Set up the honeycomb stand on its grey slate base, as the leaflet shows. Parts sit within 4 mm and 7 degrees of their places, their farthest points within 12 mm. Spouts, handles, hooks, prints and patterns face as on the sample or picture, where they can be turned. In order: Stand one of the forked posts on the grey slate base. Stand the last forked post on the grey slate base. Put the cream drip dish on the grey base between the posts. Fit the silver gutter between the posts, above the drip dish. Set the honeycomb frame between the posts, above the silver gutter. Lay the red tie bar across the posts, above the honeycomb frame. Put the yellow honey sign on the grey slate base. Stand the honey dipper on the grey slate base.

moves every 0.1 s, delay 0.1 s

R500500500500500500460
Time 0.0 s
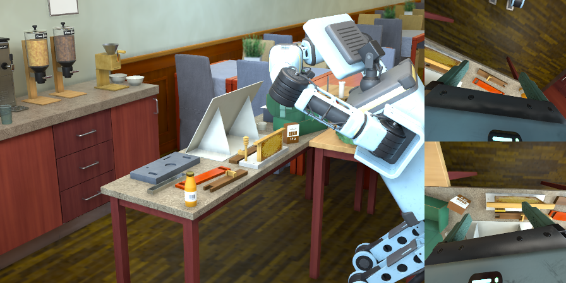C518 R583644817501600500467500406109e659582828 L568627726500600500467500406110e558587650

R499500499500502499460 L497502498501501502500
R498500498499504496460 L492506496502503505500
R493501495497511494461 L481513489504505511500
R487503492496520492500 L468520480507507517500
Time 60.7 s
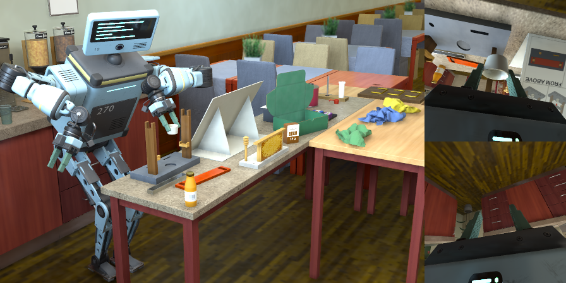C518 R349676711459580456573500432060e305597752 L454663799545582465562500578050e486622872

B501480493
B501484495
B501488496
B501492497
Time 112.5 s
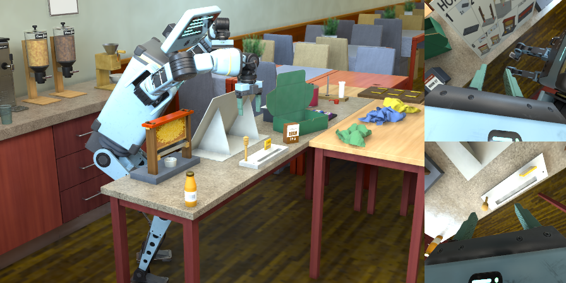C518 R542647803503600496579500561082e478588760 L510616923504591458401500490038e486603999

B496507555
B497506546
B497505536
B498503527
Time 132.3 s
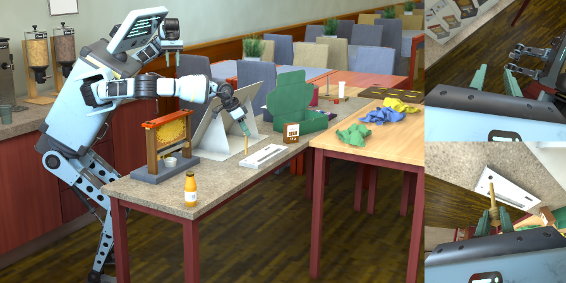C518 R536665783545589509481500598021e435609765 L450616919504591458400500490038e426603999

R500485500
R501486501
R500492501
hold
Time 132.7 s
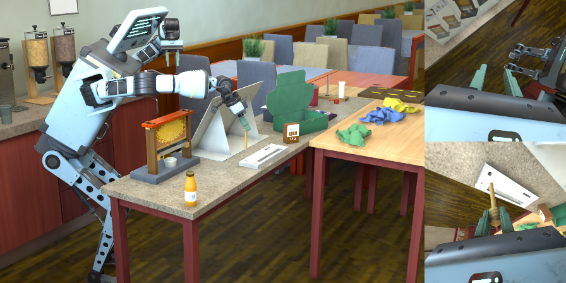C518 R536660783545589509481500598021e435607765 L450616919504591458400500490038e426602999

R500500499
hold
hold
hold
B500500496
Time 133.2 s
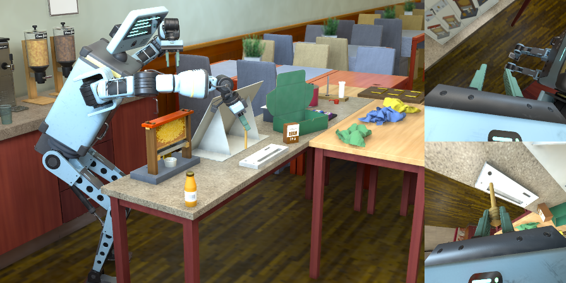C518 R536660783545589509481500598021e435607765 L450616919504591458400500490038e426603999

B501500483
B501500466
B500500451
B500500440
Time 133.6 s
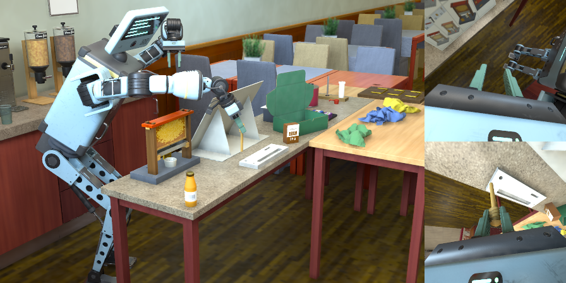C518 R524660763546589504492500600021e424607759 L454616908499591458400500502038e437603999

B501499435
B501499436
B501500442
B500500453
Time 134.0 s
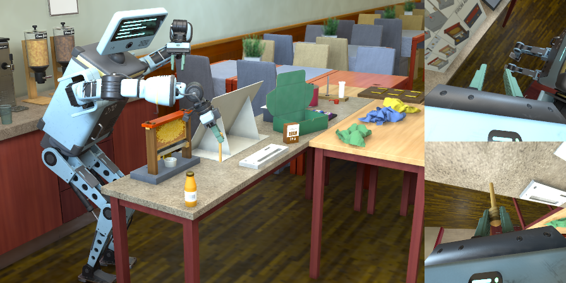C518 R500661734546589495511500599021e400607748 L458616889492591459402500520038e459602983

B500500469
B500500486
hold
hold
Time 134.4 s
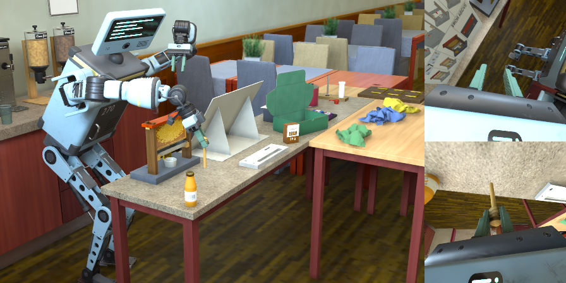C518 R494660728546589493515500599021e392607745 L458616885490591460403500524038e465602976

hold
hold
hold
R498495503500502500500
R494487507500505500500
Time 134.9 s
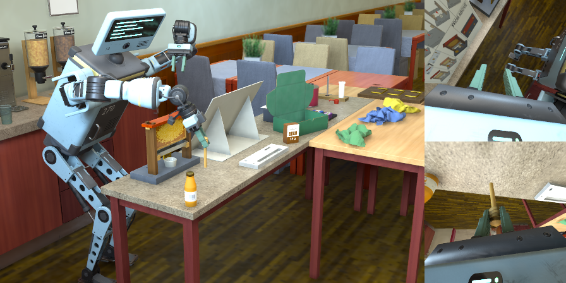C518 R494660729545589493516500599021e392607745 L458616886490591459403500524038e465603977

R487474513500507499500
R479464518500508499500
R472456521500509499500
R468454522500509500500
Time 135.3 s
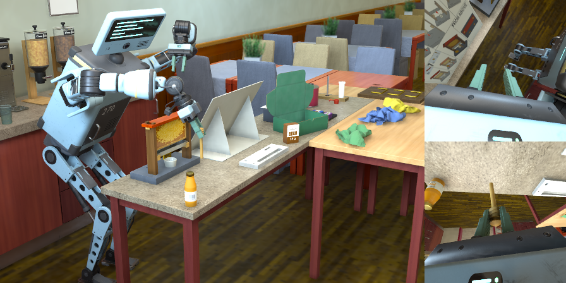C518 R487648735546588488526500597021e383596744 L458616886490591459403500524038e465603977

R465454522500509500500
R463455521500509500500
R461456519500509500500
R458458519500508501500e471484501
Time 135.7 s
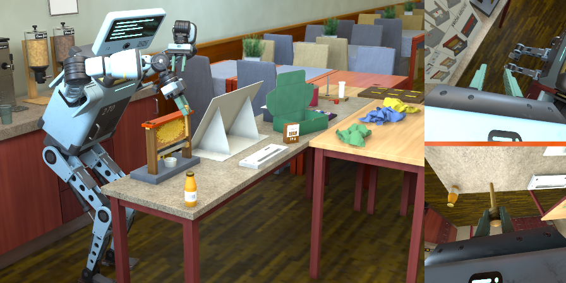C518 R470625745545587480540500591021e369586744 L458616886490591459403500524038e465603977

R455461519500508501500e470488500
R453465518501509501500
R454476517501509501500
R457490516501507502500
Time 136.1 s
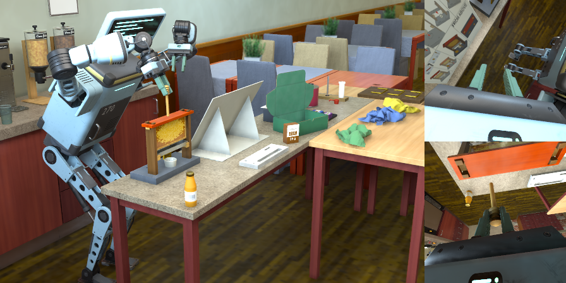C518 R450611753542587475552500586021e356581744 L458616886490591459403500524038e465602977

R464509514501505502500
R472526511
R479543508
R485555506e490526487
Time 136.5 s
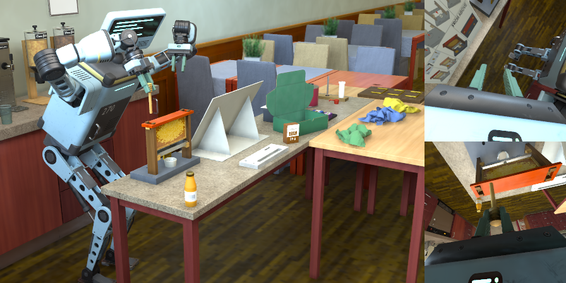C518 R438618758539588474556500583021e346586741 L458616886490591459403500524038e465602977

R491561505501500501500e496527487
R495562503e499524490
R497562502e503522492
R498560502e504521492
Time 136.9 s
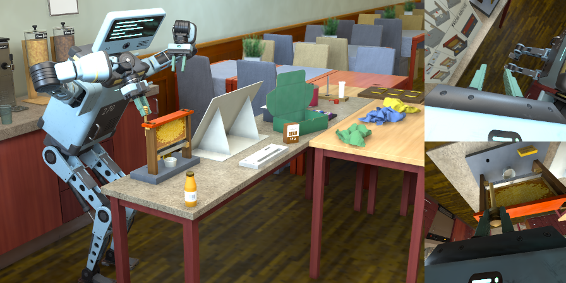C518 R434648760538589474556500583021e346597736 L458616886490591459403500524038e465603977

R499553501
R499543500
R499530500
R500519500
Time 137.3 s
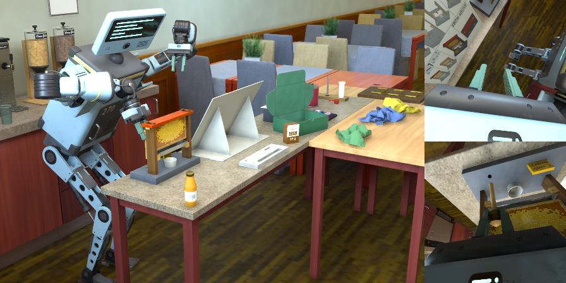C518 R434666760538589474556500583021e348603734 L458616886490591459403500524038e465603977

R500509500
R500503500
hold
hold
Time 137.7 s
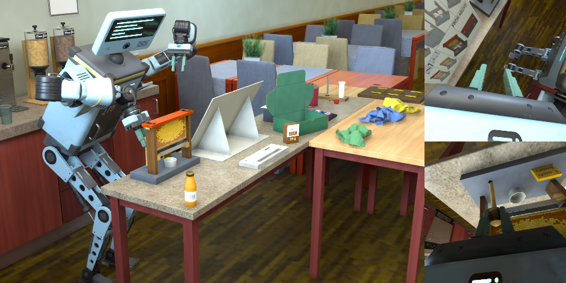C518 R434669760538589474556500583021e349603734 L458616886490591459403500524038e465603977

hold
hold
R500499500
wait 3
R500501500
R500503500500500501500
R499505500
